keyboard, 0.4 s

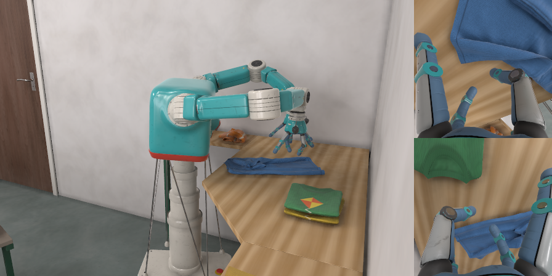R 341 417 1257, 0 100 -1, -48 0 88, 35, tips 0 -24 123, 96 0 108, 0 24 123, -93 0 111. L 402 460 1561, 0 100 0, -26 0 -97, 34, tips 0 24 123, 92 0 112, 0 -24 123, -96 0 108. Base. Camera 564, 0 28 96, 100 0 0

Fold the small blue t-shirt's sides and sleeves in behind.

L> d33 f10 w14 q6
